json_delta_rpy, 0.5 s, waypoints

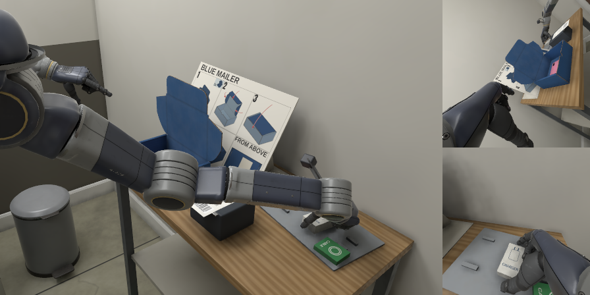R 674 -367 828, 10 50 -86, 98 -19 1, 59, tips 16 -3 124, 15 97 126, 6 44 74, -10 40 66, -21 39 60. L 430 356 963, 52 -10 -85, -58 69 -44, 72, tips 15 12 123, 15 -105 124, 6 -43 75, -10 -40 66, -21 -39 60. Base. Camera -6 -762 1402, 58 67 -46, 76 -64 4

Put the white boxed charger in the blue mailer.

{"right": {"grip": 0.32, "thumb": {"thumb_x": -0.6, "thumb_y": 18.0, "thumb_z": 0.0}, "index": {"index_x": -0.6, "index_y": -13.8, "index_z": 0.0}, "middle": {"middle_x": 0.0, "middle_y": 0.0, "middle_z": -1.0}, "ring": {"ring_x": 0.0, "ring_y": 0.0, "ring_z": -2.0}, "little": {"little_x": 0.0, "little_y": 1.0, "little_z": -2.0}}, "left": {"position": {"x": -0.1, "y": 0.1, "z": 0.0}, "thumb": {"thumb_x": -0.1, "thumb_y": -0.3, "thumb_z": 0.1}, "index": {"index_x": 0.4, "index_y": -0.2, "index_z": 0.5}, "middle": {"middle_x": 0.1, "middle_y": -0.3, "middle_z": 0.0}, "ring": {"ring_x": 0.0, "ring_y": 0.0, "ring_z": -0.2}, "little": {"little_x": 0.2, "little_y": 0.0, "little_z": 0.0}}, "base": {"forward": -0.2, "left": -0.1, "turn_left": 0.0}}
